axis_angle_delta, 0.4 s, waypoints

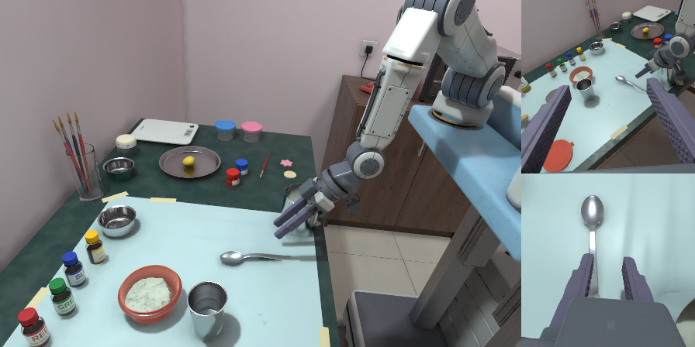R 708 72 80, 62 9 -78, 8 -100 -5, 30. L 452 358 419, 78 -50 -38, -57 -81 -11, 80. Camera 761 633 593, 1 -83 -55, -99 -6 9

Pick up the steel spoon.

right position: -0.4 2.1 -7.1; rotation: -0.39 -0.25 0.88 6.6
left position: 0.0 0.0 0.0; rotation: -0.45 -0.48 -0.75 0.1
